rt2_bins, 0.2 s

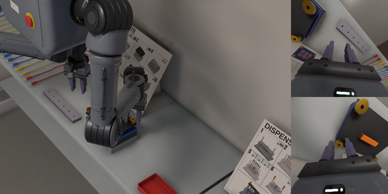R 263 -90 115, 0 0 -100, -61 79 0, 36. L 187 172 132, 1 0 -100, -53 85 0, 36. Base. Camera -609 -1149 1381, 51 58 -64, 77 -63 4

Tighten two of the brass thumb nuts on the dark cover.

0 128 128 128 128 128 216 157 123 103 129 127 129 195 157 128 128 128
